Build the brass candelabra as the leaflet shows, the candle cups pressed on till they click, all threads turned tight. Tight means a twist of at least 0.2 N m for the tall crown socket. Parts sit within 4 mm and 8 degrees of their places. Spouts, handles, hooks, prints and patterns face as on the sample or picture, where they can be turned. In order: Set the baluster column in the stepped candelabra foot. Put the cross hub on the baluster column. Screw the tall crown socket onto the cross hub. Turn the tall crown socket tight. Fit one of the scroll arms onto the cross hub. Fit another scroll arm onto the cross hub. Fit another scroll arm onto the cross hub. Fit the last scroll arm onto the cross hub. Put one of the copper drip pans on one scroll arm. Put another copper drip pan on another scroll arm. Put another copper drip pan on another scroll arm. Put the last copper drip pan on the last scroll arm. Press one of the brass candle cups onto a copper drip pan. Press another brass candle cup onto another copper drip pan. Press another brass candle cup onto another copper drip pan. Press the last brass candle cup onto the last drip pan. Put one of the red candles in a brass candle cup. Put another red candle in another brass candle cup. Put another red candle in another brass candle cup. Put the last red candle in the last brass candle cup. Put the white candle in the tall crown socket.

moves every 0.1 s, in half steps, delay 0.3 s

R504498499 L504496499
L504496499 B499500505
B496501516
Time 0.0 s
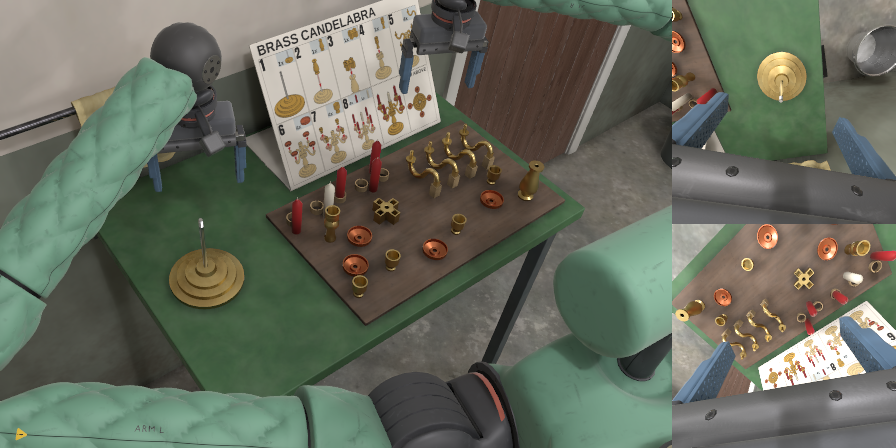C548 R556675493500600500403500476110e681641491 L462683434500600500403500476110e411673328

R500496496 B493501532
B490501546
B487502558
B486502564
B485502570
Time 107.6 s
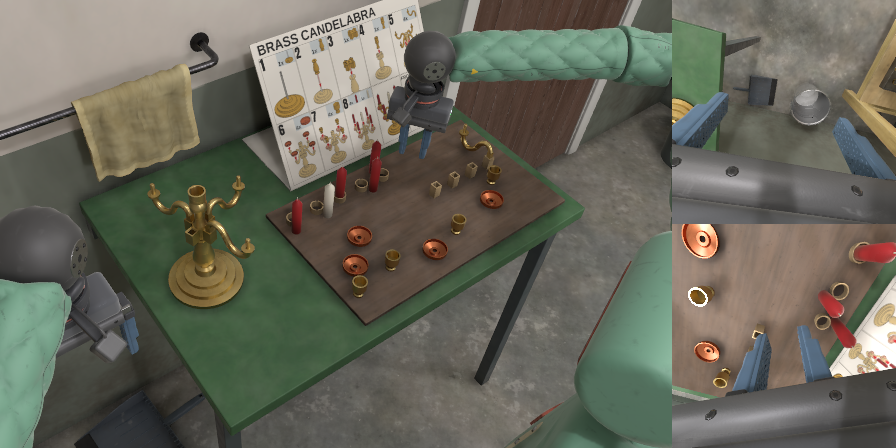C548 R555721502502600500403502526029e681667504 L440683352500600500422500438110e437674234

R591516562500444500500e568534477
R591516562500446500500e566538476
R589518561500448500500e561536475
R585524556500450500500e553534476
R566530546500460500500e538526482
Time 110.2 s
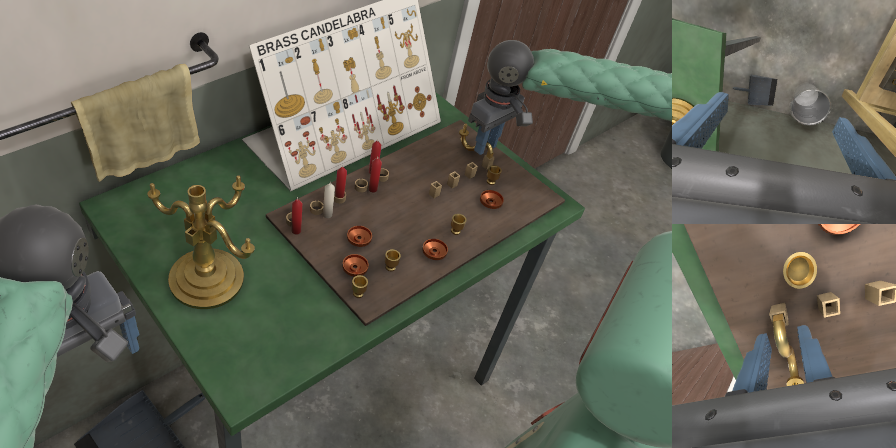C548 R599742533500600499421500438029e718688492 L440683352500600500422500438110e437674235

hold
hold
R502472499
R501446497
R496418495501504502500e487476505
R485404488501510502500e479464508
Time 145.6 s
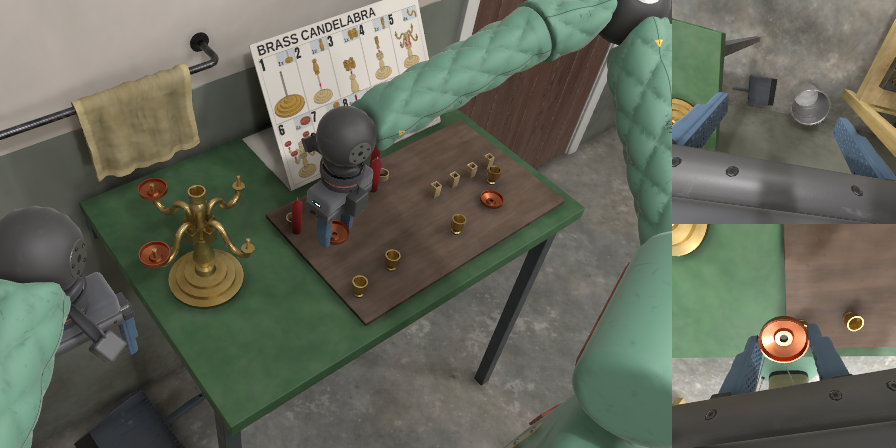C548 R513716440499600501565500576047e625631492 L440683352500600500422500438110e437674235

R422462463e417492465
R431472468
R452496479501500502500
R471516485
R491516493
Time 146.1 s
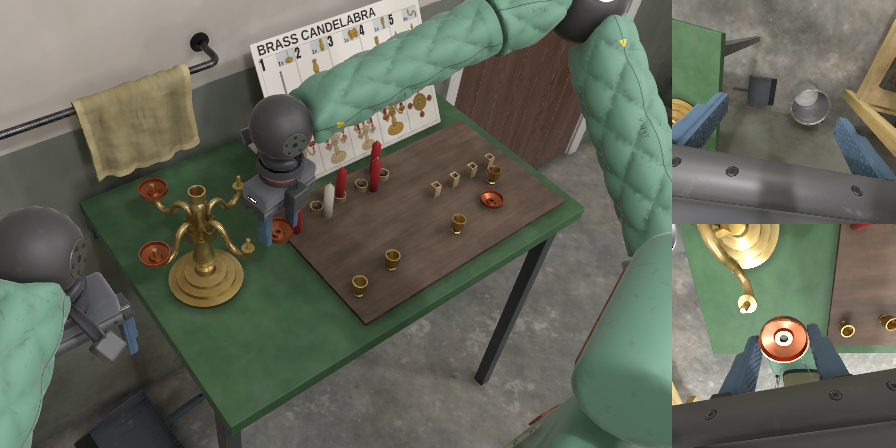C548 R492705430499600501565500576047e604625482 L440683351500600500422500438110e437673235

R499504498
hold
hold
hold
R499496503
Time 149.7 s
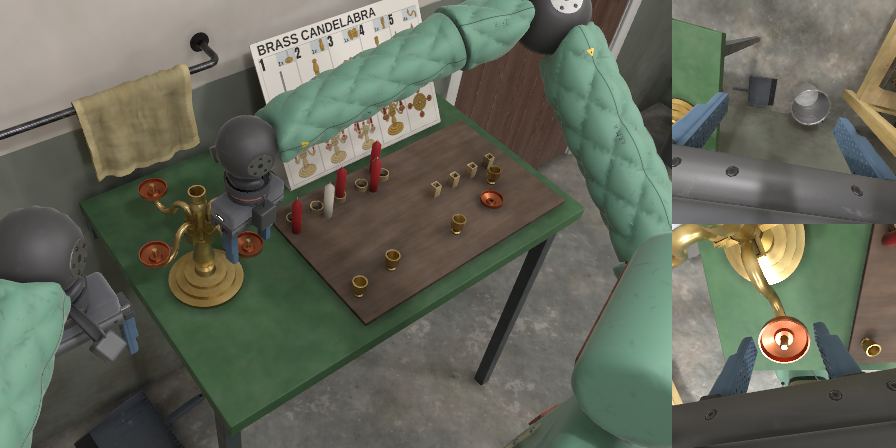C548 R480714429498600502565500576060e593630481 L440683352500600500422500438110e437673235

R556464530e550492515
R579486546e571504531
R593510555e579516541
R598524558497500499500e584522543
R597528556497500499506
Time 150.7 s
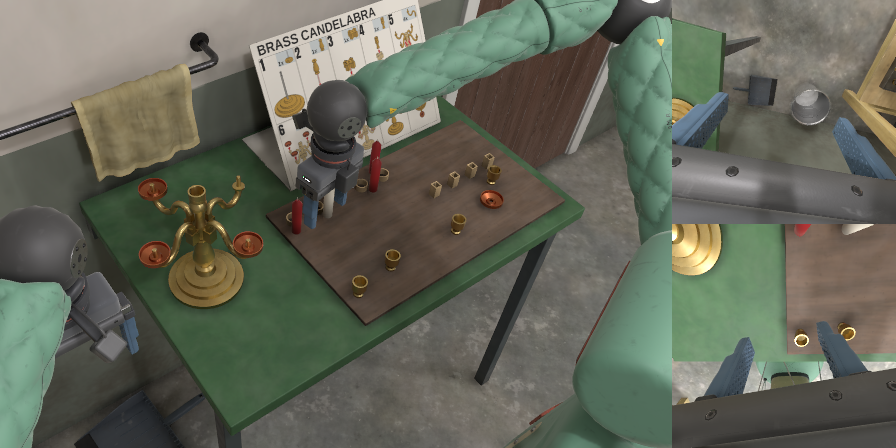C548 R513711449498600501565501576066e628631493 L440683352500600500422500438110e437674235

R598530558499500498500e596542518
R595528556e592544513
R595528555e593546508
R595528555e598548504
R597530556e600552499
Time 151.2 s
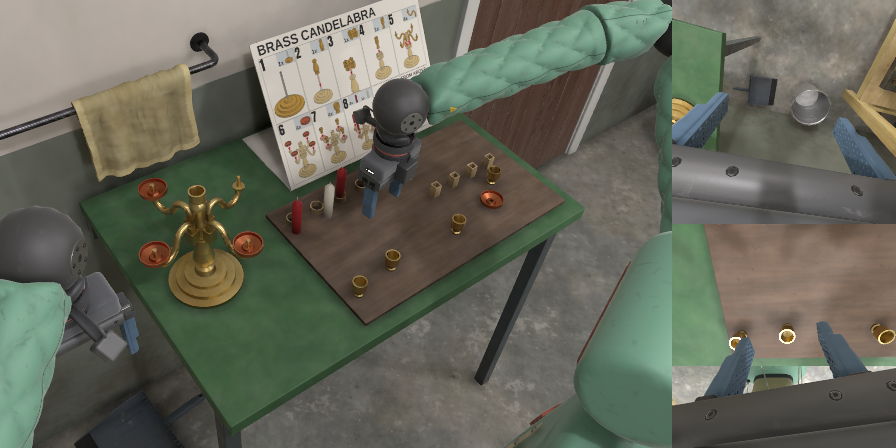C548 R539720464498600500564501576066e657640499 L440683352500600500422500438110e437674235

R598530558e598554494
R597530556499500498500e594554489
R595530555
R595530555
R595530556501500497500e587558476
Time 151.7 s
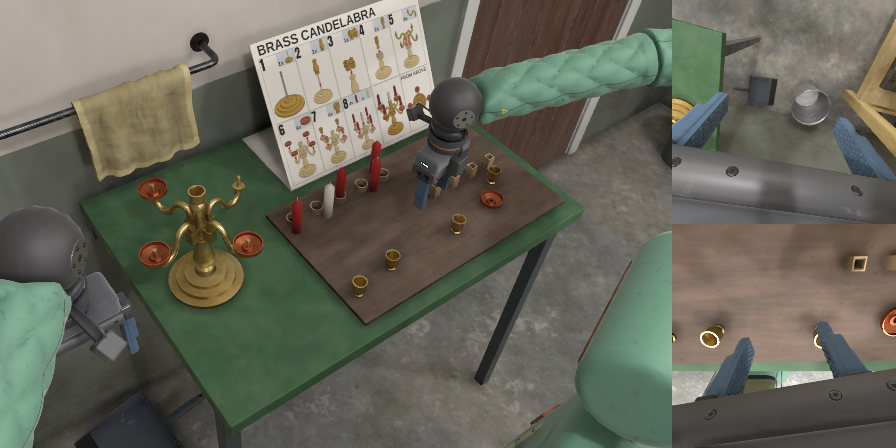C548 R561727478498600500564501576066e686654499 L440683352500600500422500438110e437674235

R598532558e587558470
R590532552e579564471
R581538547e569578474
R557542534
R532542518
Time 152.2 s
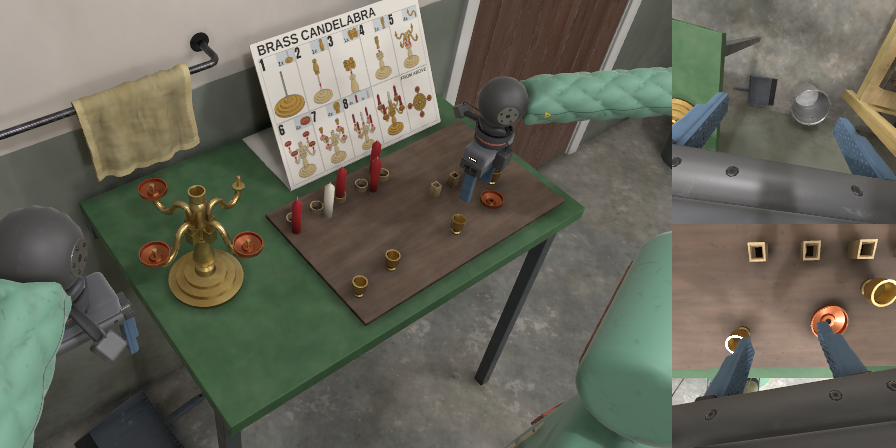C548 R589737495500600500564500576066e713670492 L440683352500600500422500438110e437674235

R513524506
hold
hold
hold
hold
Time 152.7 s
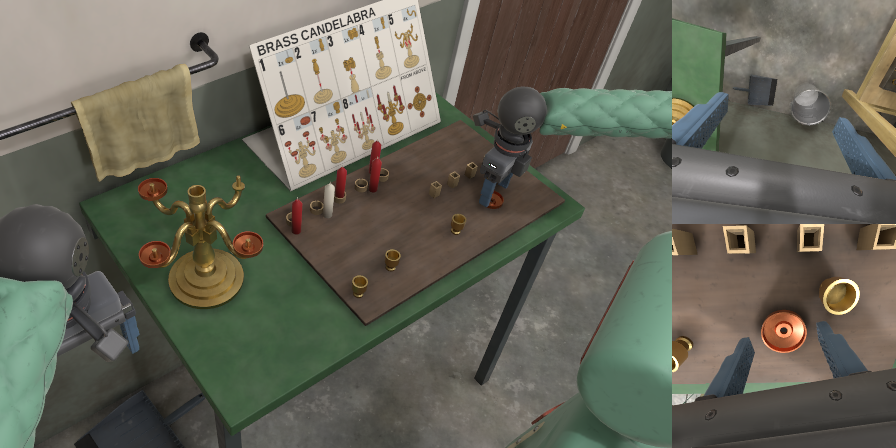C548 R600747501500600500564500576066e725684487 L440683352500600500422500438110e437674235

hold
R500500500
hold
R499498498
hold
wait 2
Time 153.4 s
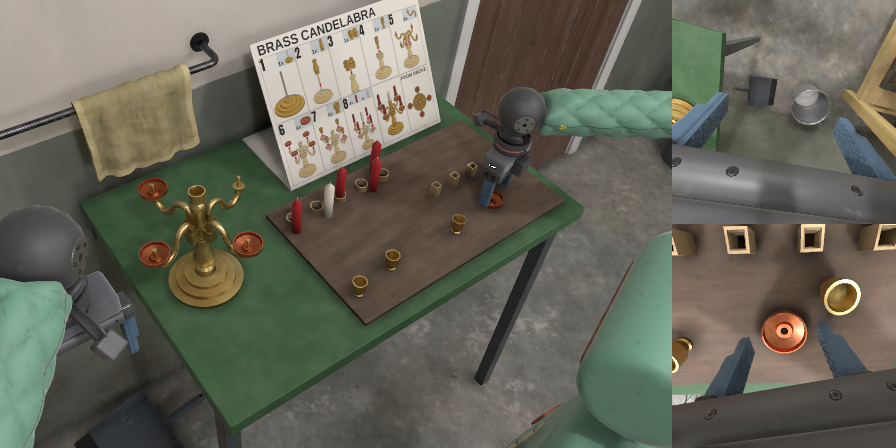C548 R600747501500600500564500576066e725684487 L440683352500600500422500438110e437674235

R502508499
R504520499
R504522499
R502518499
hold
R502502499
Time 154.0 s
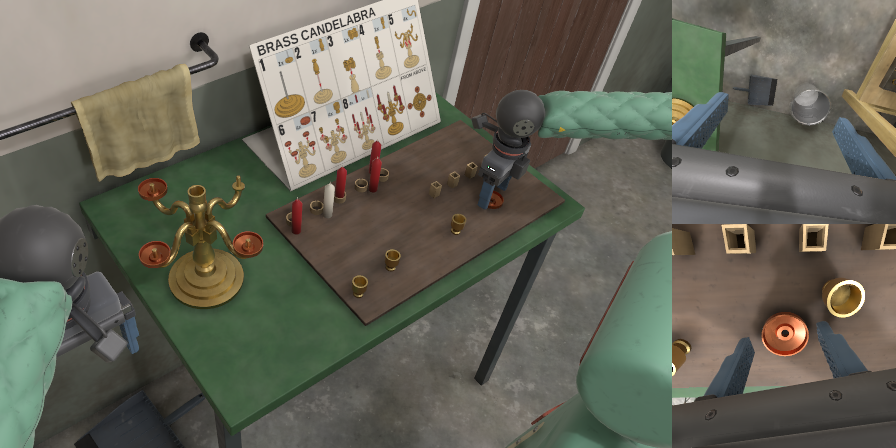C548 R600749501500600500564500576066e725684487 L440683352500600500422500438110e437674235

hold
R502498499500500500478
hold
hold
hold
hold
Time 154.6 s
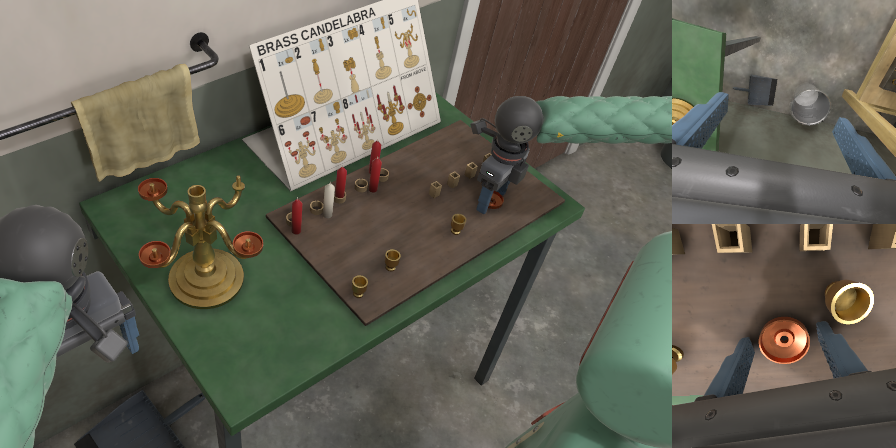C548 R600752501500600500564500576066e725685487 L440683352500600500422500438110e437674235

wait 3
R494472496
R483448494
R454440485e448452526
R425444475
R403450470498500501500
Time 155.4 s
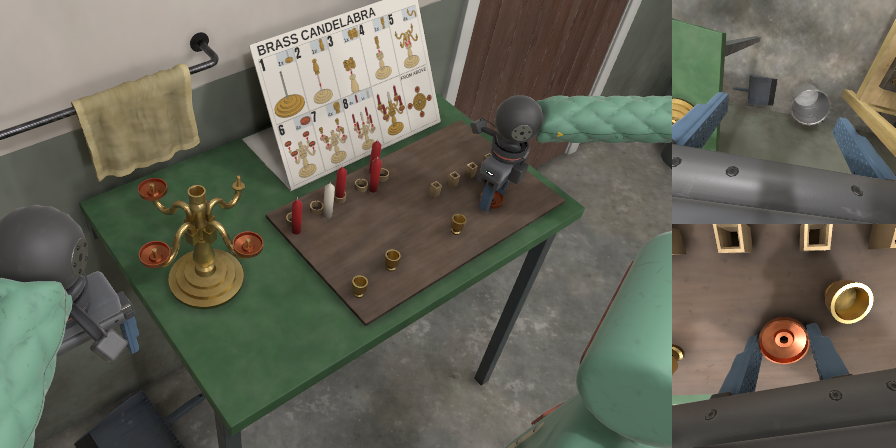C548 R600751501500600500564500576047e724685487 L440683352500600500422500438110e437674235

R398460467
R398462467e388438537
R400460467e388438531
R400460467e388446526
R398460465e382452522
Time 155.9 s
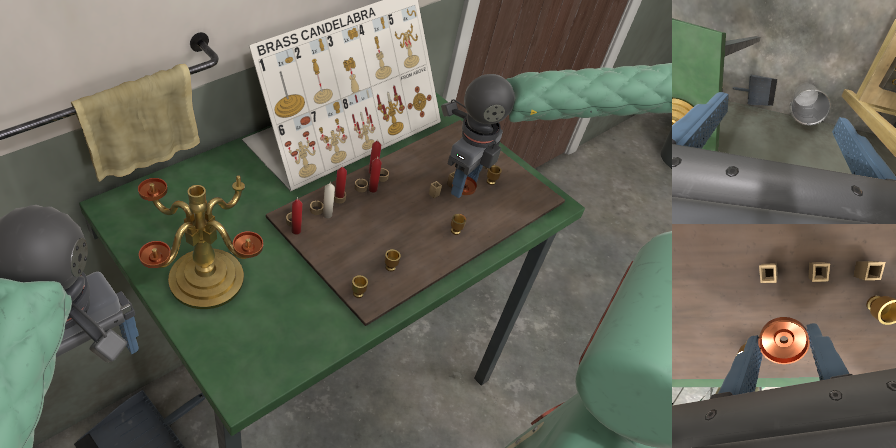C548 R579737495500600499565501576047e705671496 L440683352500600500422500438110e437674235

R398462467e385456517
R399462469e387460512
R399462469499500503500e385464506
R399462469e386468502
R399462469e386470497
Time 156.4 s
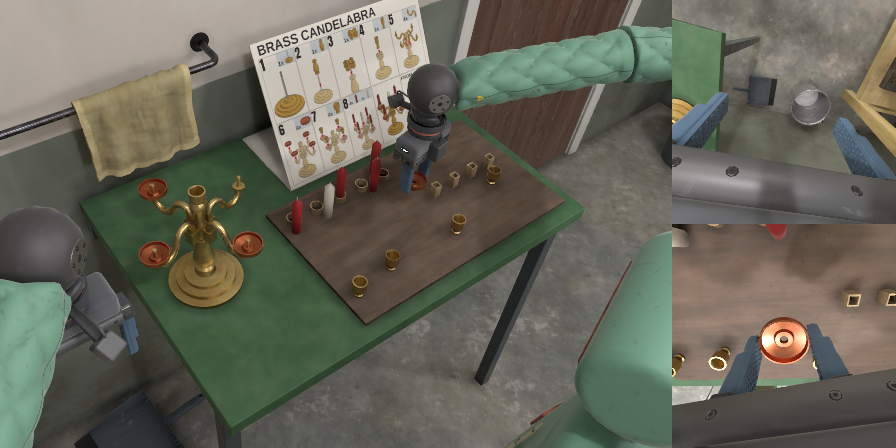C548 R554728487500600499565501576047e676656502 L440683352500600500422500438110e437674235

R398460467e385472494
R398460467e387476488
R400460467e388480486
R403462468e391484483
R401462468499500503500e392486478
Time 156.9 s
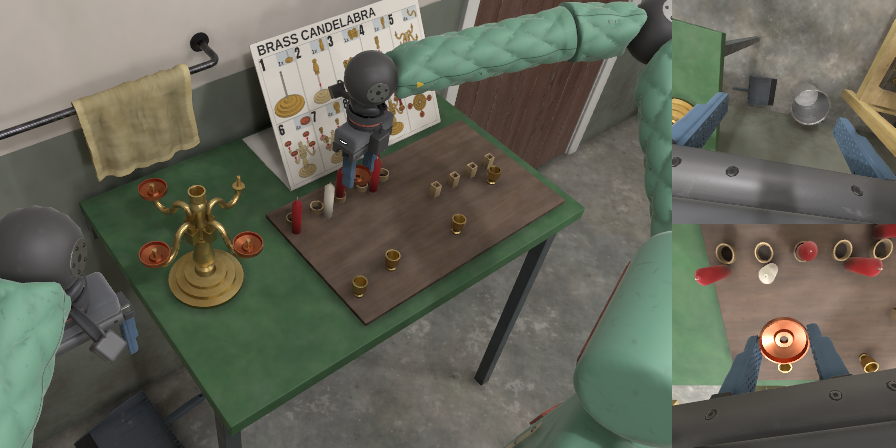C548 R523717478500600499565501576047e647646502 L440683352500600500422500438110e437674235

R399460469e390488473
R399462469e388492469
R405468469e395496469
R412476471e401502468
R439498480e426512478
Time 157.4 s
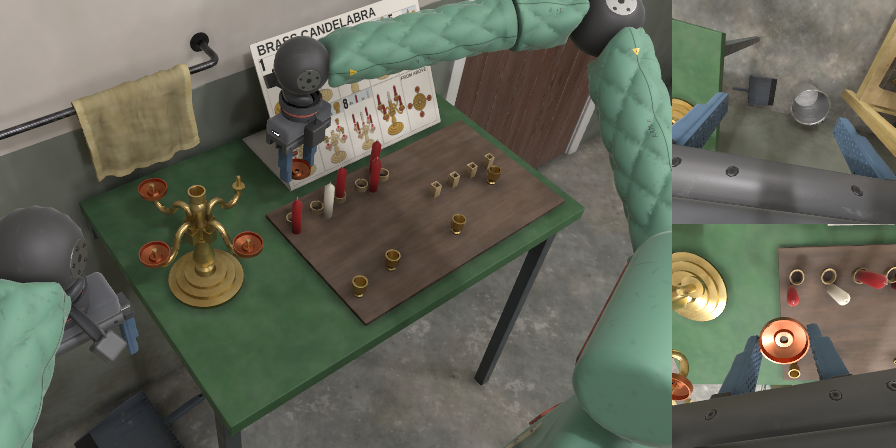C548 R495707469499600498565502576047e619640496 L440683352500600500422500438110e437674235

R466520489e450520491
R488516496e471518498
R499504498498500501500e480512499
hold
hold
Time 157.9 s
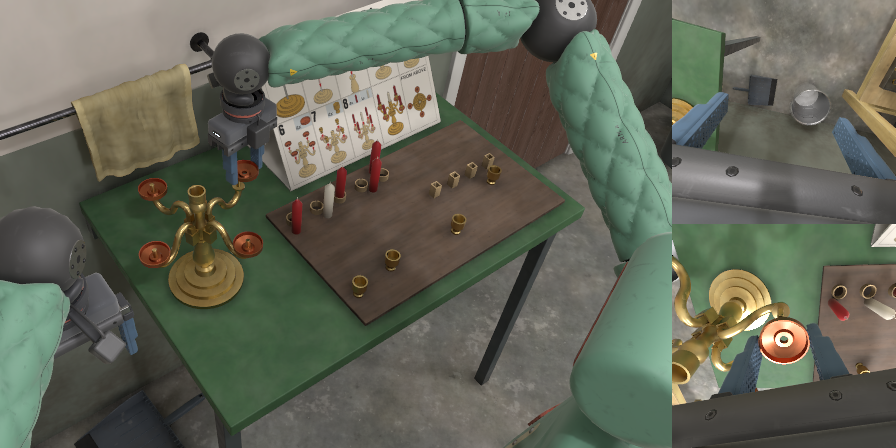C548 R475705463499600498565502576047e600639489 L440683352500600500422500438110e437673235

hold
hold
R505496502
hold
hold
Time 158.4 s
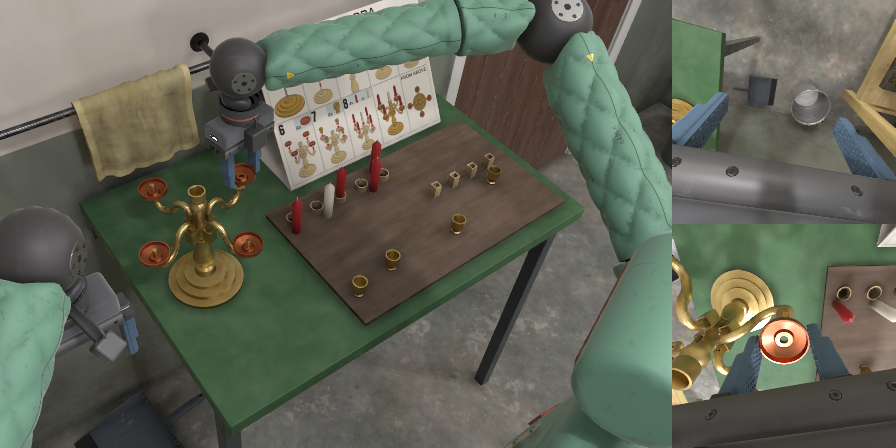C548 R474706462499600497565503576047e599640489 L440683351500600500422500438110e437674235

hold
hold
R501498502
R498498507
R497498510
R496498508
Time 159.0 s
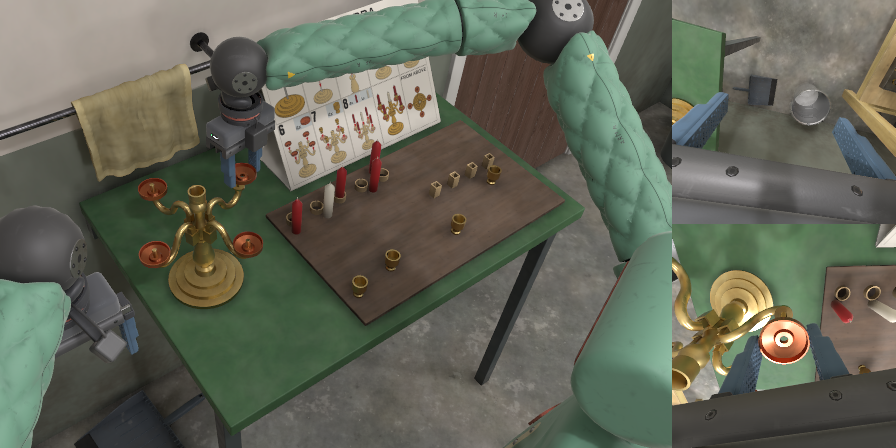C548 R474706463499600497565503576047e599640489 L440683352500600500422500438110e437674235

R498500505
R498500505
R500504504
R501506502
R503508501
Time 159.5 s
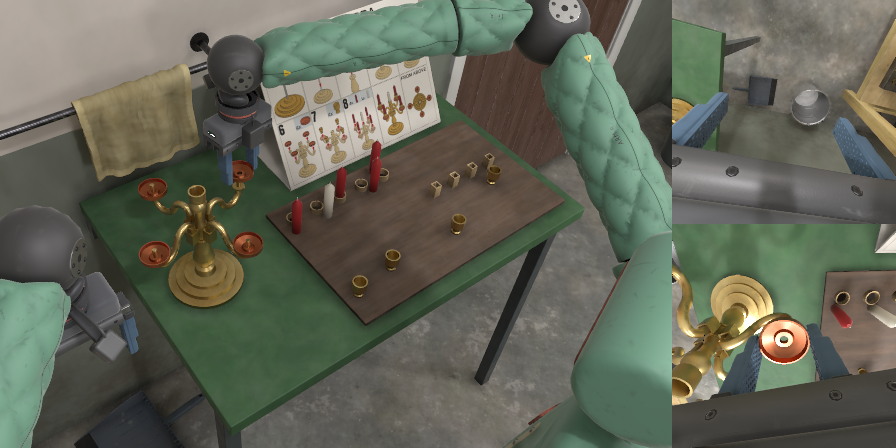C548 R473707464499600497565503576047e598641489 L440683352500600500422500438110e437674235

R502506499
R504506499
R504506499
R503506501
R502506499
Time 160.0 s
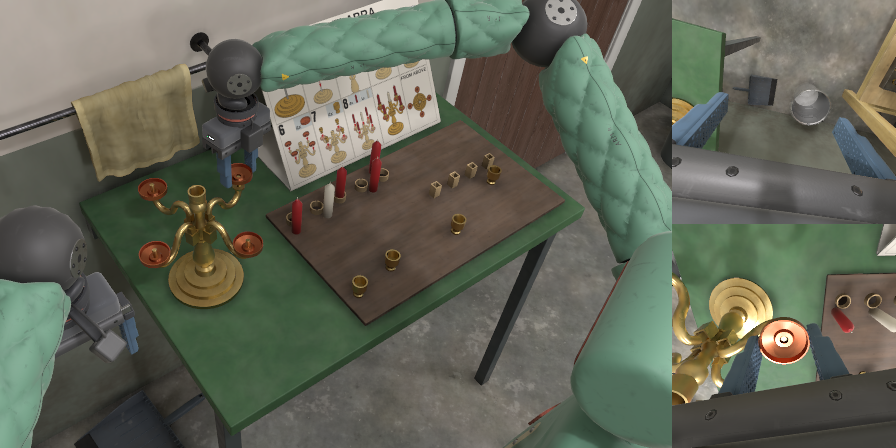C548 R472709465499600497565503576047e598642490 L440683352500600500422500438110e437674235

R502508499
R504508499
R504508499
R504506499
hold
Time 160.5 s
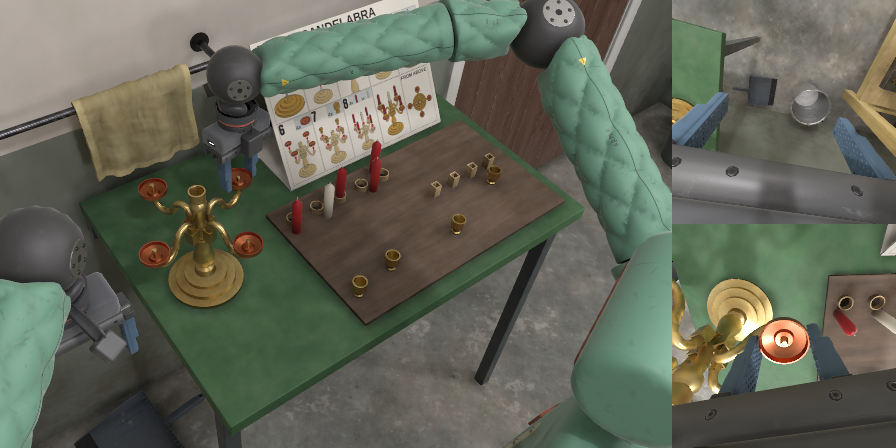C548 R472712465499600497565503576047e597643490 L440683352500600500422500438110e437674235

hold
R502500499500500500510
R502500499500500500505
R502498499
hold
hold
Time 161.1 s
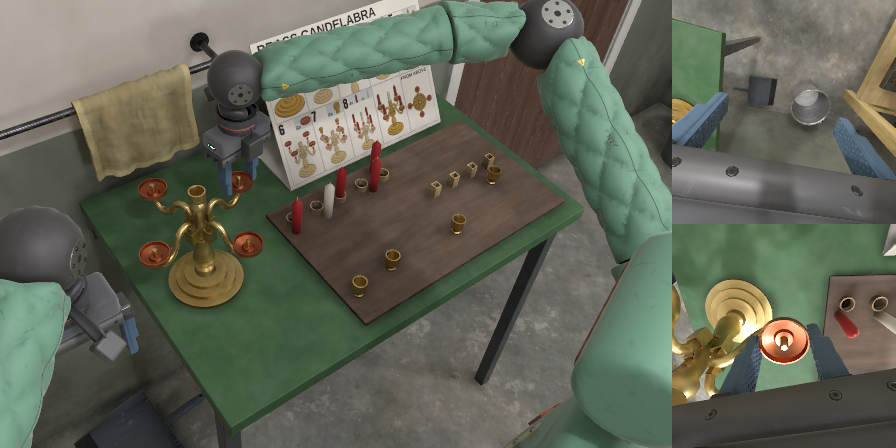C548 R472714465499600497565503576047e597644491 L440683352500600500422500438110e437674235

hold
R504496500500500500508
hold
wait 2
R504494499
R504476499
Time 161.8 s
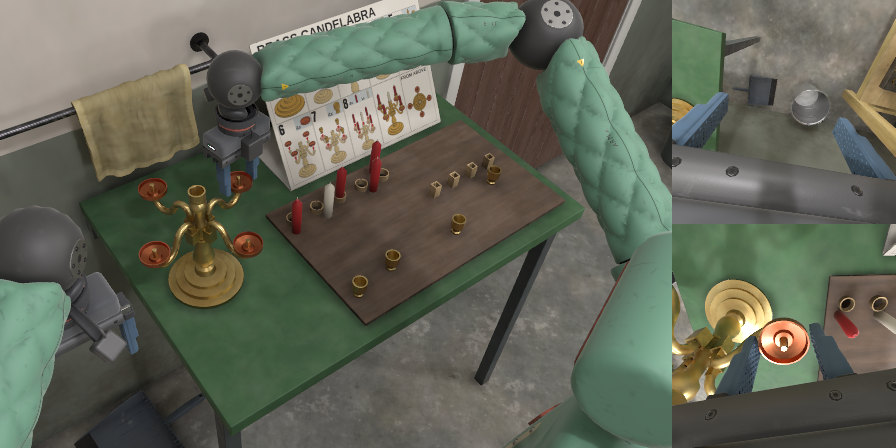C548 R472714465499600497565503576056e597644491 L440683352500600500422500438110e437674235

R508456497
R522450490
R540464481501500502486
R560492471e534486505
R576520463502500499500e540492511
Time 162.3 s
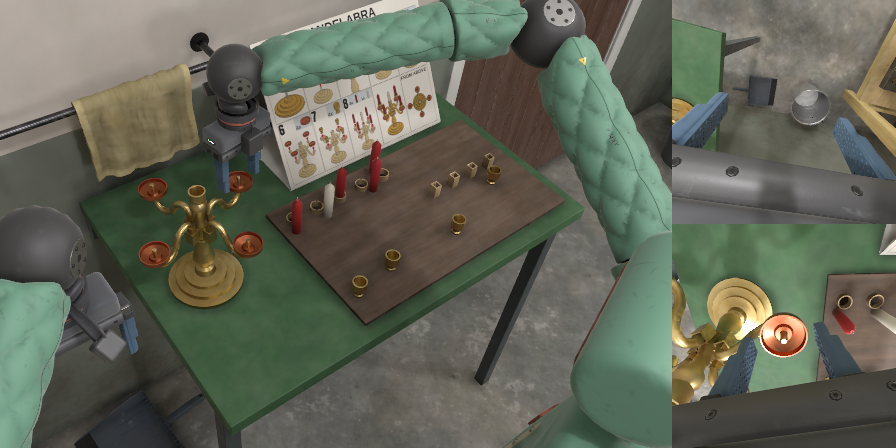C548 R473709465499600497565503576060e598642490 L440683352500600500422500438110e437674235

R584538461
R585546460
R583548459
R583546459501500497500
R582546461e534506511
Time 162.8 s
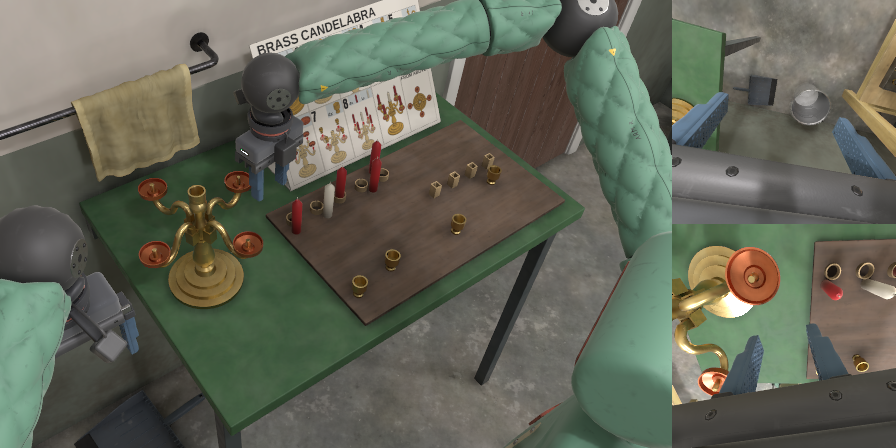C548 R489710457499600499565502576046e611638493 L440682352500600500422500438110e437673235

R581546459e534506511
R581546459500500500500e534510511
R582546461
R575550466
R564552470502500499500
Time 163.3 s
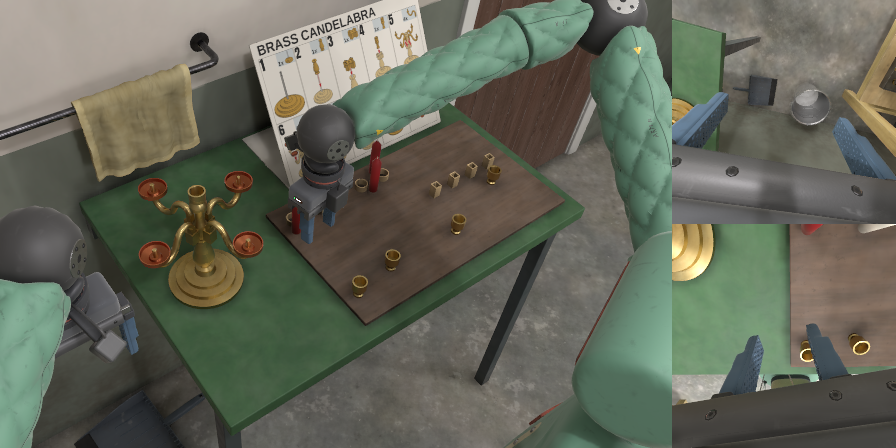C548 R510723446499600499565501576046e624639496 L440683352500600500422500438110e437674235

R541550478
R523542487
R511522496
R506506500
hold
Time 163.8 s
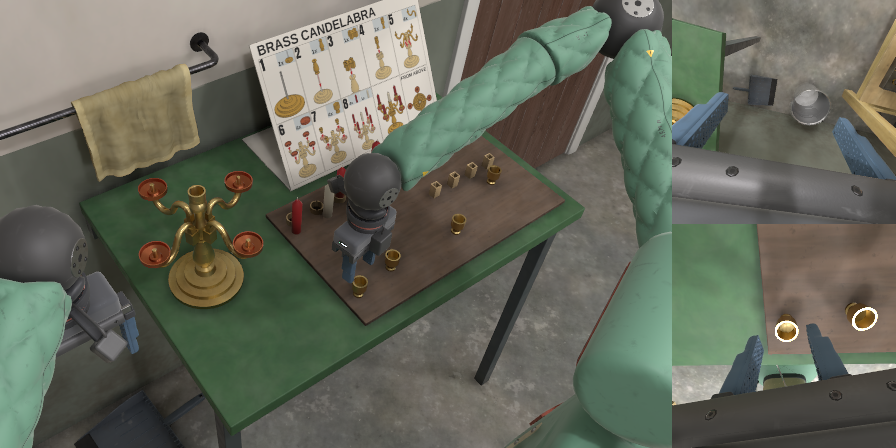C548 R527736438499600501565500576046e631643499 L440683352500600500422500438110e437674235

hold
R502512499e486508503
R501530497497500499500e481514505
R501536497
R502532499500500500500
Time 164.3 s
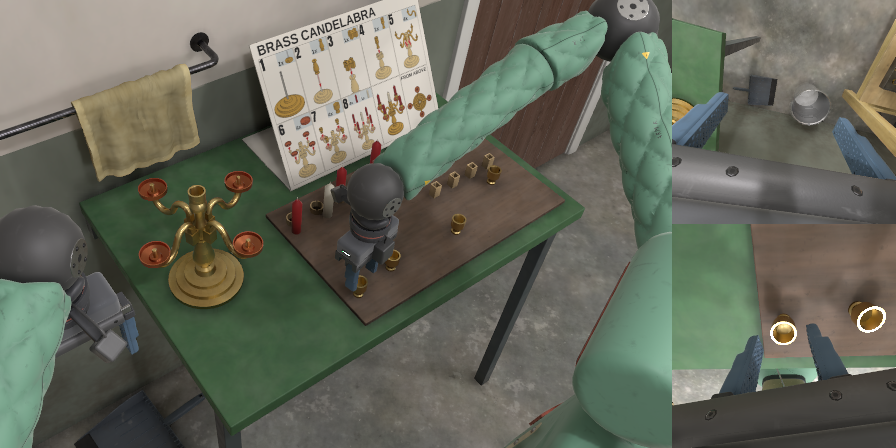C548 R529741437500600501565500576046e631644500 L440683352500600500422500438110e437674235

R503516501
R504504499
hold
R502498499500500500469
hold
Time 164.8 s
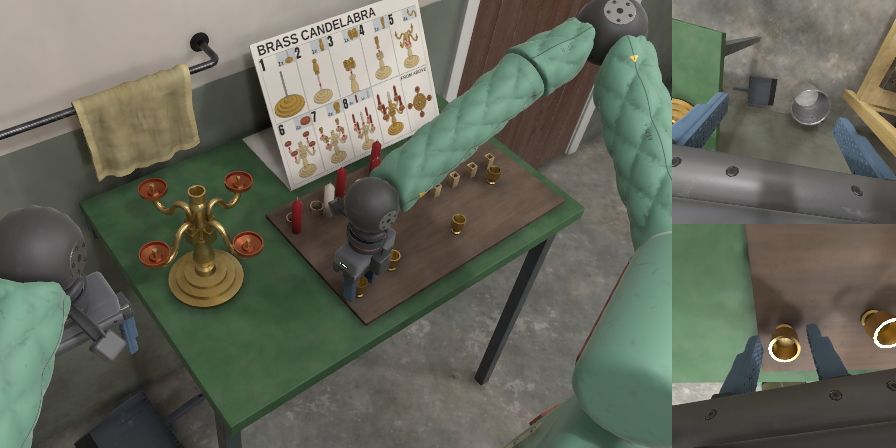C548 R529749437500600500565500576046e627647501 L440683352500600500422500438110e437674235

hold
hold
hold
hold
R499474498
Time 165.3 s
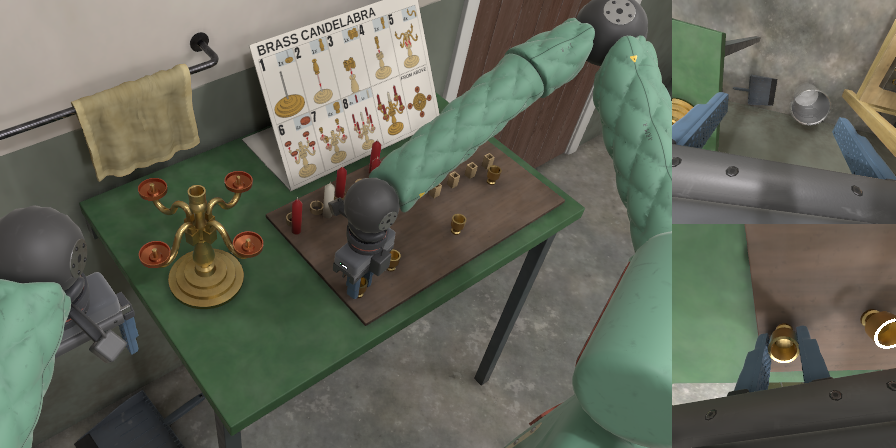C548 R529749437500600500565500576027e627647501 L440683352500600500422500438110e437674235

R493450498
R476428494
R458418490e471466479
R440416488
R431420487
R429422488
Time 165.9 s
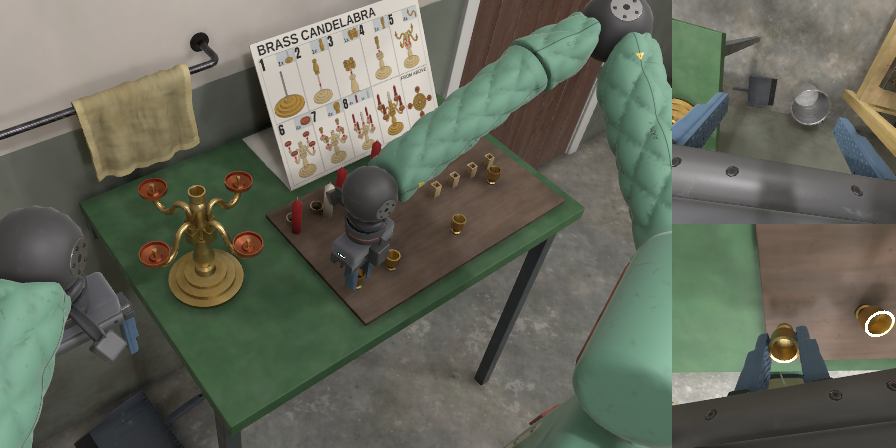C548 R526740437500600500565500576027e628644499 L440683352500600500422500438110e437674235

R431422487503500501500
R431424487
R429422486e438474465
R426426485500500500500e435476462
R422432484
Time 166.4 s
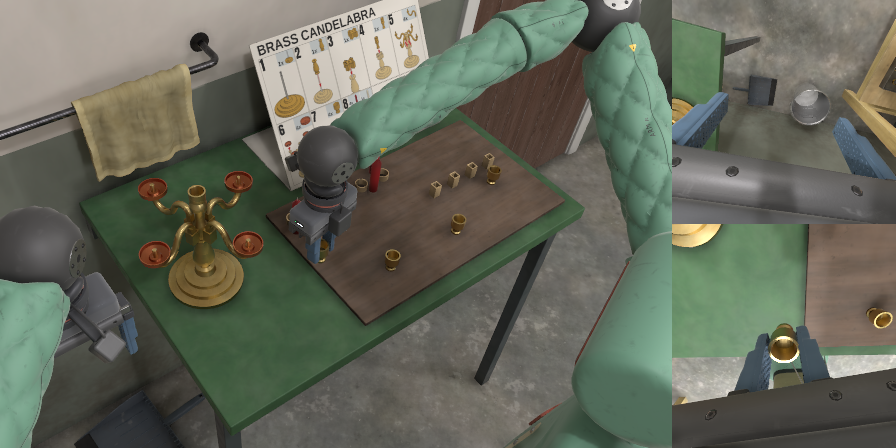C548 R510721434501600500565499576027e616635492 L440683352500600500422500438110e437674235

R413450483
R408470483
R401482481
R401488481502500499500
R399490482
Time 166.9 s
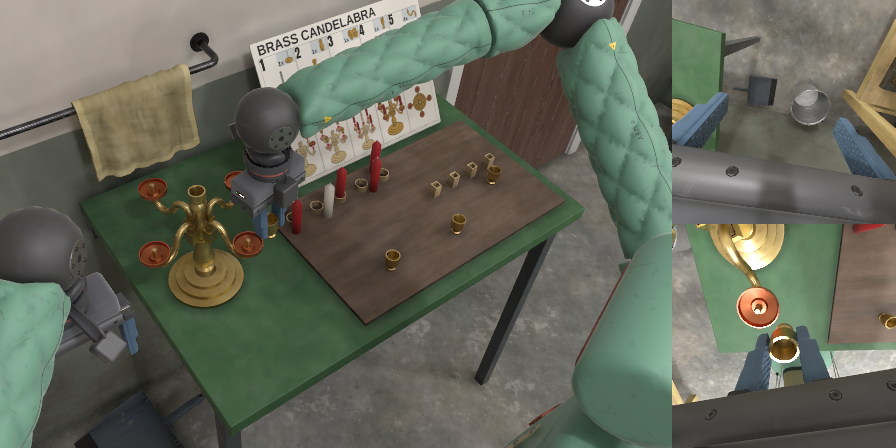C548 R486701429501600501565499576027e599628482 L440683351500600500422500438110e437673235

R403492480e403518446
R406498482
R417504484
R443520489
R468528495
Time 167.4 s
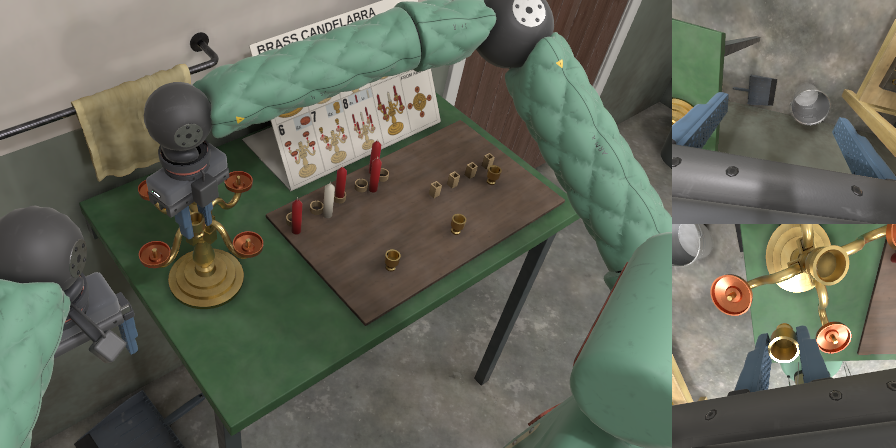C548 R461699425502600501565497576027e575631470 L440683352500600500422500438110e437673235

R489520500
hold
hold
hold
hold
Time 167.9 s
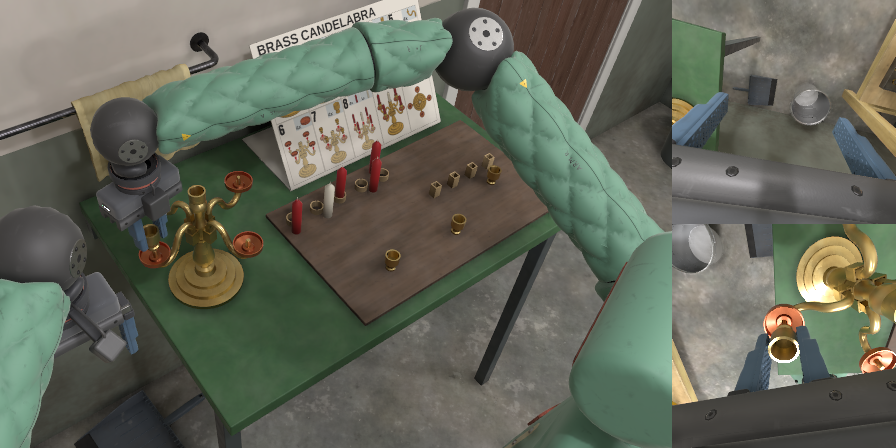C548 R444703421502600502565498576027e563636463 L440683352500600500422500438110e437673235

hold
R502500499
R504504499503500501500
R504506499
R502506499
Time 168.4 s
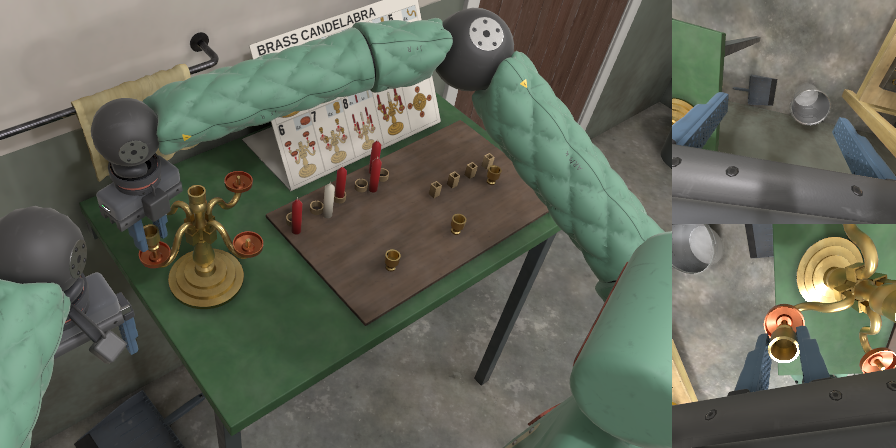C548 R444703421502600502564498576027e563636463 L440683351500600500422500438110e437673235

R502506499
R502506499
R504508500
R504510499
R502508499
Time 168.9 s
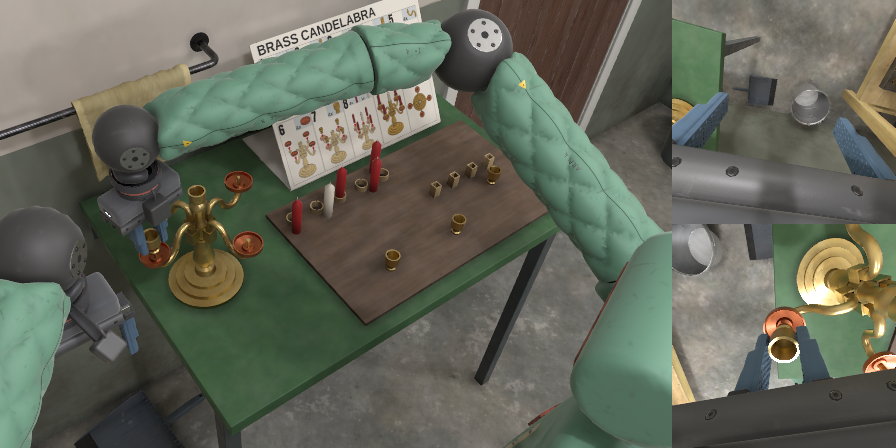C548 R444706421501600503565497576027e562637463 L440683352500600500422500438110e437673235

R502506499
R504508499
R504508499
R502510499
R502514499
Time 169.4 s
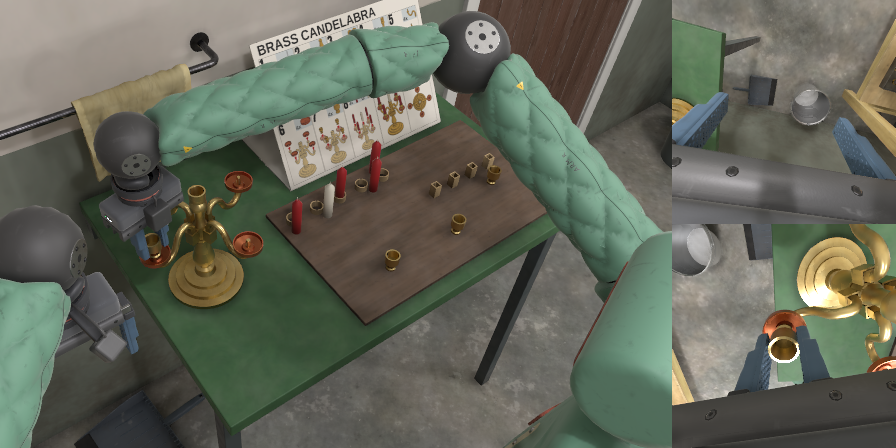C548 R444709421501600503565497576027e562638463 L440683352500600500422500438110e437673235

R502516499
R502520499500500500500
R502524499
R502526499500500500500
R502530499
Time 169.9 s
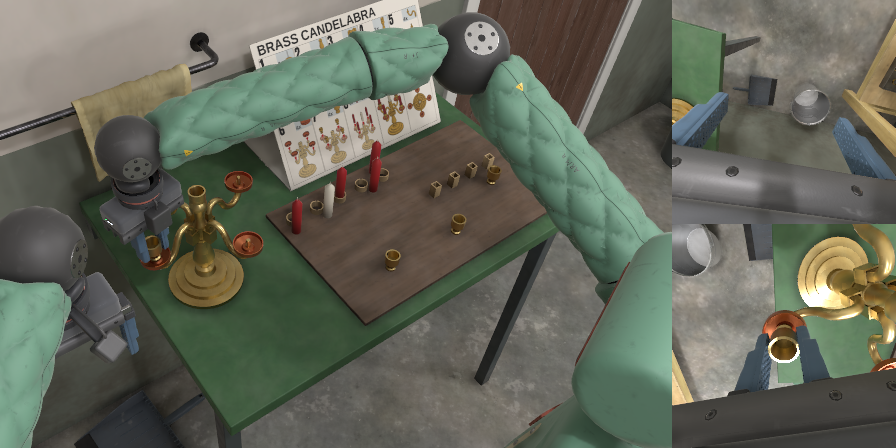C548 R444710421501600503565497576027e561638463 L440683351500600500422500438110e437673235

R502534499499500498500
R502538499
R500498500500500500500
R503498501
hold
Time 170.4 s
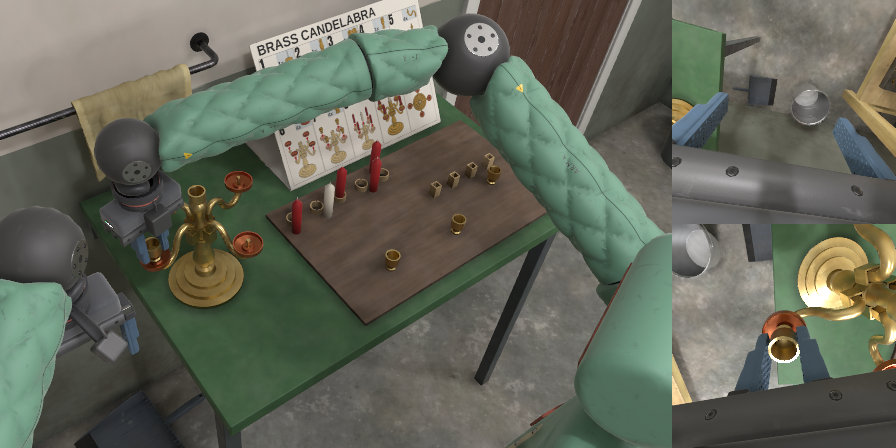C548 R444710421501600504565496576027e561639463 L440683351500600500422500438110e437673235

L506494498
hold
hold
R504504500498500501510
R504502500500500500505
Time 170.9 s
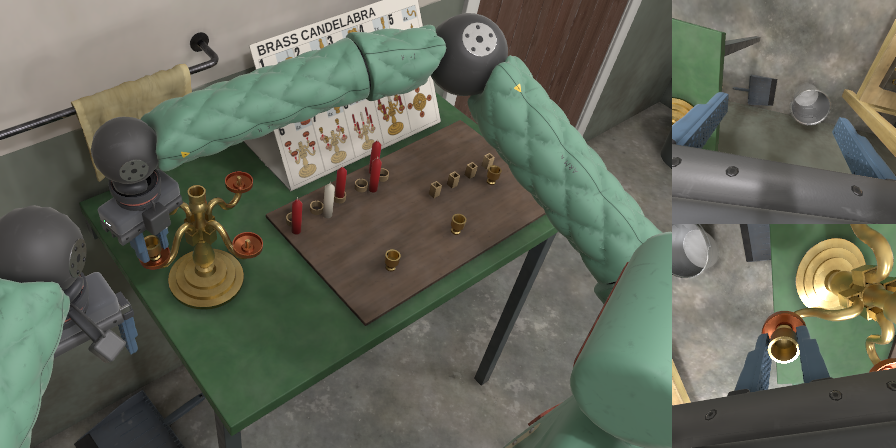C548 R444710421502600505565495576027e561638463 L440683352500600500422500438110e437673235

R504502500500500500513
hold
hold
hold
R502492499
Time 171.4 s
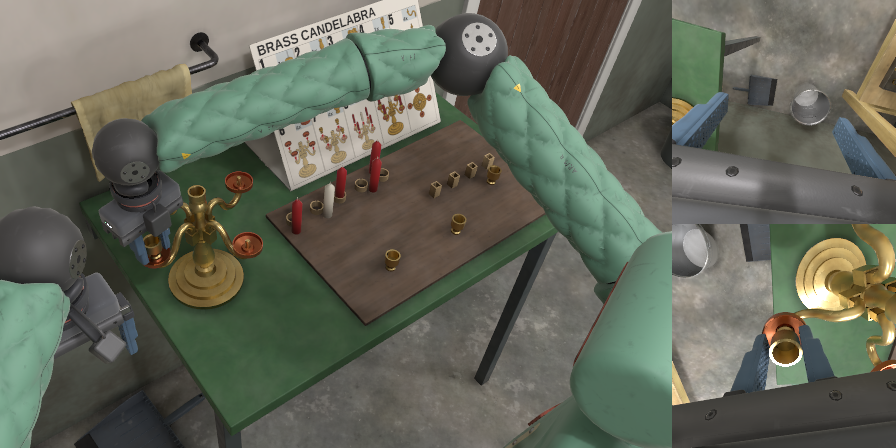C548 R444710421502600505564495576032e561638463 L440683352500600500422500438110e437673235

R502472499
R507450502
R526440507500502500500
R550448514498504501500
R577474523498504501500
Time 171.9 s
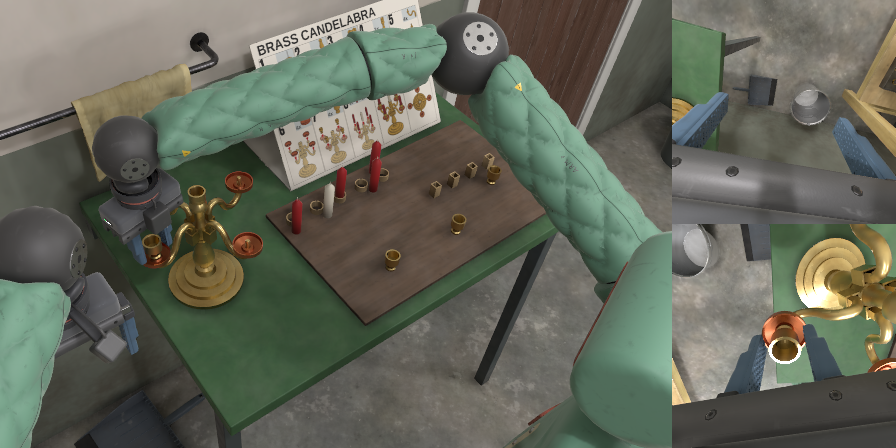C548 R444709421502600504565495576040e561638463 L440683352500600500422500438110e437673235

R597500530498506501507
R607512535498508501500e577492553
R606514533498506501500
R607514531500506500500
R608516533500506500500
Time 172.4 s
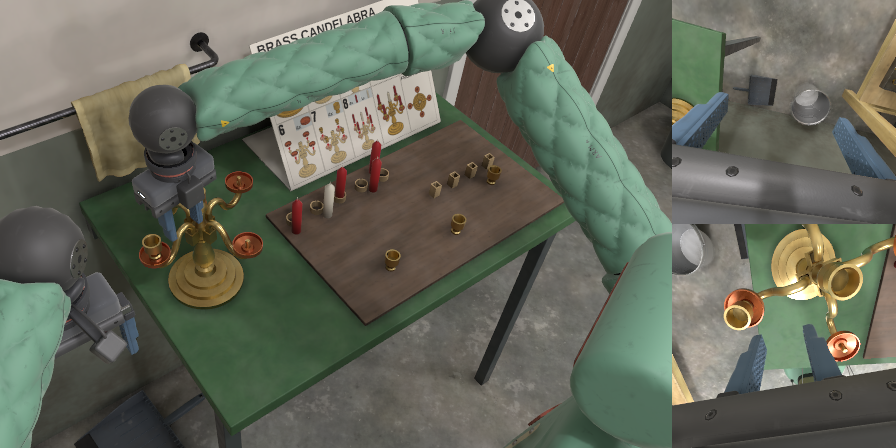C548 R459700426502600504567496574046e576631471 L440683352500600500422500438110e437673235

R605518531498508501500
R604524534497508499500e581510540
R602534533497506499500e578512537
R598542530498506501500
R596548529500506500500
